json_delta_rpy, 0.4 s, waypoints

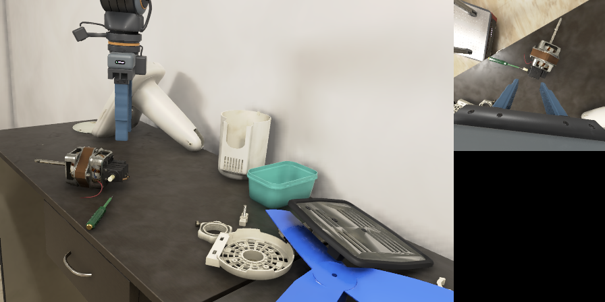R 807 -99 145, -1 0 -100, 99 16 -1, 59. Camera -81 -346 413, 95 3 -31, 5 -100 8

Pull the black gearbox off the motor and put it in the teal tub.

{"arm": {"position": {"x": 10.2, "y": -3.1, "z": -32.9}, "rotation": {"roll": 0.0, "pitch": -0.1, "yaw": -13.5}}}
